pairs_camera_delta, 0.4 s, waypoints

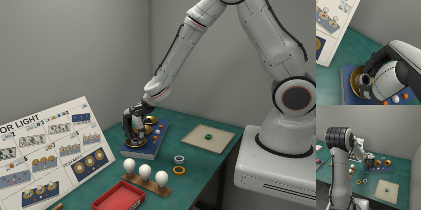R -102 148 1052, 1 93 38, -67 -27 69, 33, tips 21 36 177, 34 89 177, 8 91 177, -15 61 80, -31 59 72. Base. Camera 594, -1 -93 -37

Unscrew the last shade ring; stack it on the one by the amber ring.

position x=-2 y=-2 z=+1 rotation rx=+0.4 ry=+8.7 rz=+3.7 grip=+8 thumb thumb_x=+0 thumb_y=-4 thumb_z=+0 index index_x=+0 index_y=+5 index_z=+0 middle middle_x=+0 middle_y=+5 middle_z=+0 ring ring_x=+0 ring_y=+0 ring_z=+0 little little_x=+1 little_y=+0 little_z=+0 | base forward=+0 left=+0 turn_left=+0.0
